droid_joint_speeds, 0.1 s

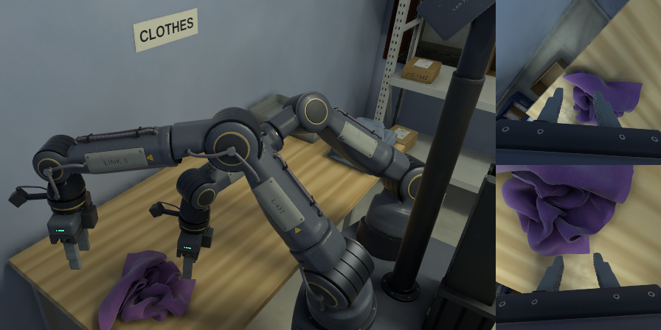R joints -45 71 21 60 -35 66 42, 390 279 74, 6 9 -99, 51 -86 -5, 44. L joints -3 36 -47 61 7 81 2, 502 476 196, -3 4 -100, 61 -79 -5, 45. Torso joints 459. Base. Camera -135 801 842, 48 -68 -55, -80 -59 3

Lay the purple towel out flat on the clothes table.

[0.00, 0.08, -0.03, 0.01, -0.02, -0.09, 0.02, 0.60, 0.00, 0.00, 0.00, 0.00, 0.00, 0.00, 0.00, 0.60, 0.000, 0.000, 0.000, 0.00]
